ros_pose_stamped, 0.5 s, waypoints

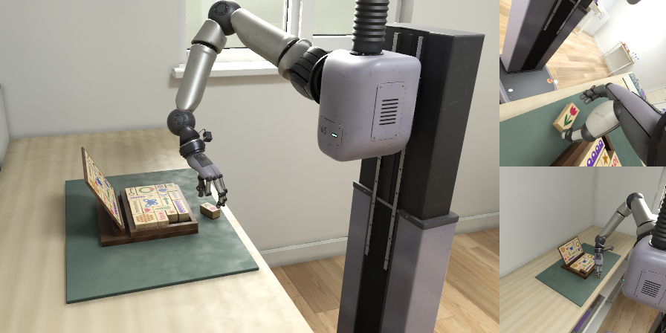R 311 -213 56, 0 0 -100, -33 94 0, 63, tips 13 2 104, 20 77 105, 5 77 105, -9 34 55. Base. Camera 702 812 580, -41 -84 -37, -90 43 3
pose: {position: {x: 0.3110, y: -0.2132, z: 0.0564}, orientation: {x: -0.169, y: 0.986, z: 0.001, w: 0.002}}
gripper: {position: 0.0627}
thumb: {thumb_x: 0.0126, thumb_y: 0.0020, thumb_z: 0.1042}
index: {index_x: 0.0195, index_y: 0.0772, index_z: 0.1052}
middle: {middle_x: 0.0049, middle_y: 0.0775, middle_z: 0.1051}
ring: {ring_x: -0.0085, ring_y: 0.0341, ring_z: 0.0550}
base: {forward: 0.0000, left: 0.0000, turn_left: 0.000}

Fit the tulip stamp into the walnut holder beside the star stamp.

pose: {position: {x: 0.3108, y: -0.2133, z: 0.0343}, orientation: {x: -0.161, y: 0.987, z: 0.001, w: 0.002}}
thumb: {thumb_x: 0.0127, thumb_y: 0.0018, thumb_z: 0.1041}
index: {index_x: 0.0195, index_y: 0.0773, index_z: 0.1051}
middle: {middle_x: 0.0049, middle_y: 0.0777, middle_z: 0.1051}
ring: {ring_x: -0.0085, ring_y: 0.0338, ring_z: 0.0543}
base: {forward: -0.0003, left: -0.0001, turn_left: 0.000}
